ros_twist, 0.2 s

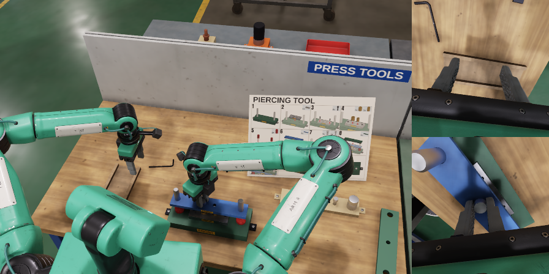R 456 -103 108, 0 0 -100, 83 -56 0, 19. L 552 129 160, 0 0 -100, -99 11 0, 64. Base. Camera -319 -281 1231, 68 13 -72, 13 -99 -6

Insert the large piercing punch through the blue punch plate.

right_twist: {linear: {x: 0.002, y: 0.003, z: 0.000}, angular: {x: 0.00, y: 0.00, z: 0.00}}
right_gripper: {position: 0.034}
left_twist: {linear: {x: 0.000, y: 0.000, z: 0.000}, angular: {x: 0.00, y: 0.00, z: 0.00}}
left_gripper: {position: 0.064}
cmd_vel: {linear: {x: 0.000, y: 0.000}, angular: {z: 0.00}}
